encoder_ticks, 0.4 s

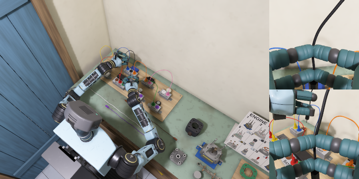R joints 47 13 -56 103 15 -43 121, 560 138 253, 69 69 -21, 71 -71 0, 0, tips 19 -3 108, 19 7 109, -19 5 110, -19 -4 110. L joints 31 36 -18 99 23 -41 110, 697 280 253, 97 -12 -21, -13 -99 1, 0, tips 19 4 109, 19 -6 110, -19 -5 110, -19 5 110. Torso joints 697. Base. Camera -46 -412 1408, 40 34 -85, 61 -79 -3
2578,2193,1405,3224,2219,1556,3430,0,19,-3,108,19,7,109,-19,5,110,-19,-4,110,2404,2455,1847,3173,2310,1582,3301,0,19,4,109,19,-6,110,-19,-5,110,-19,5,110,697,0,0,2048

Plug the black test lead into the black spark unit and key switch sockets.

2577,2194,1406,3226,2219,1556,3430,0,19,14,88,19,-18,77,-19,-20,76,-19,21,77,2404,2454,1847,3174,2308,1580,3302,0,19,-14,89,19,19,77,-19,20,77,-19,-20,77,697,3,16,2043
